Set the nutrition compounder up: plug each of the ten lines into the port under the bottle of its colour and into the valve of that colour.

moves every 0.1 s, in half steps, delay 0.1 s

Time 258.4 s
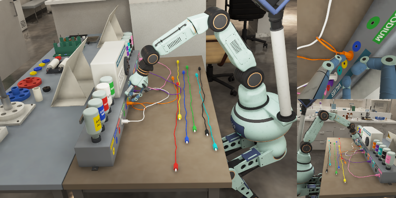C528 R464671586455589504411455507016t500489651i516510608m484509609e571585601

R481502498t500522489
R481500498t500523488
Rt500525487
R481500498t500526485
R478502499t500528484
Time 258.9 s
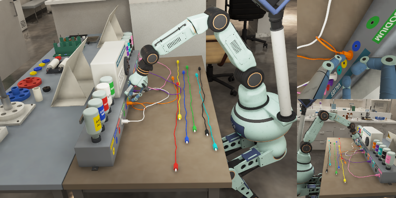C528 R464671586455589505411455507017t500489652i516510608m484509609e571585601

Rt500529483
R481506498t500530482
R502512497t500531481
R524514495t500532480
R522496494t500530479
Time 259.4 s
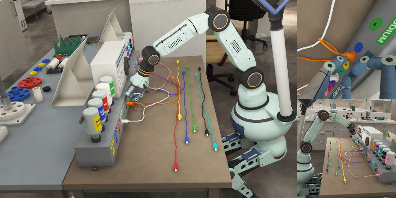C528 R466673586455589505411455507010t500499648i516510608m484509609e571585601

R514482498t500511492
R506484499t500487509
Rt500481513
Rt500484511
